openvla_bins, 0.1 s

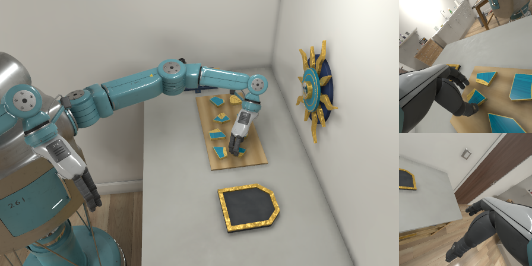R -264 123 807, 2 71 70, 71 49 -51, 96, tips 15 -12 123, 21 106 124, 4 106 125. L 135 43 1259, 2 71 70, 42 -64 64, 50, tips 15 -14 124, 24 -79 125, 6 -79 125. Camera 966, -2 -71 -70

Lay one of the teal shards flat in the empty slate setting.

128 128 128 128 128 128 255 128 128 128 128 128 128 128 128 128 128 132 131 128 128 128 132 128 128 128 128 128 128 128 128 128
